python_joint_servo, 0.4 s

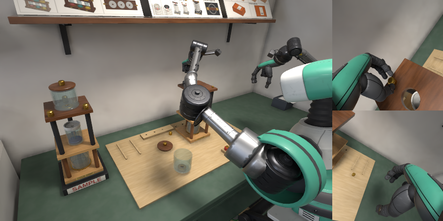R joints 129 68 -71 121 -92 105 -121, 436 -249 350, 0 0 -100, 98 -17 0, 64, tips 15 7 125, 24 86 125, 7 87 125, -10 40 66, -22 39 59. L joints 122 17 -79 60 83 -73 20, 677 13 346, 9 -4 -99, -90 43 -10, 17, tips 15 -32 123, 24 -64 125, 5 -65 125, -11 -43 56, -22 -42 51. Torso joints 169. Base. Camera -79 665 660, 74 -48 -46, -54 -84 2
right.servo_j([2.253, 1.192, -1.234, 2.114, -1.606, 1.835, -2.105])
right.gripper.move(0.064)
right.move_thumb(0.015, 0.007, 0.125)
right.move_index(0.024, 0.086, 0.125)
right.move_middle(0.007, 0.087, 0.125)
right.move_ring(-0.010, 0.040, 0.066)
right.move_little(-0.022, 0.039, 0.059)
left.servo_j([2.123, 0.291, -1.377, 1.048, 1.446, -1.274, 0.353])
left.gripper.move(0.017)
left.move_thumb(0.015, -0.032, 0.123)
left.move_index(0.024, -0.064, 0.125)
left.move_middle(0.005, -0.065, 0.125)
left.move_ring(-0.011, -0.043, 0.056)
left.move_little(-0.022, -0.042, 0.051)
torso.move(0.169)
base.move(0.000, 0.000, 0.000)

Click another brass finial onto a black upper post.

right.move_thumb(0.015, 0.008, 0.125)
right.move_middle(0.007, 0.086, 0.125)
right.move_little(-0.021, 0.039, 0.058)
left.servo_j([2.192, 0.203, -1.331, 0.872, 1.471, -1.343, 0.266])
left.gripper.move(0.021)
left.move_thumb(0.015, -0.030, 0.124)
left.move_index(0.024, -0.065, 0.125)
left.move_middle(0.006, -0.065, 0.125)
left.move_ring(-0.010, -0.041, 0.063)
left.move_little(-0.021, -0.039, 0.058)
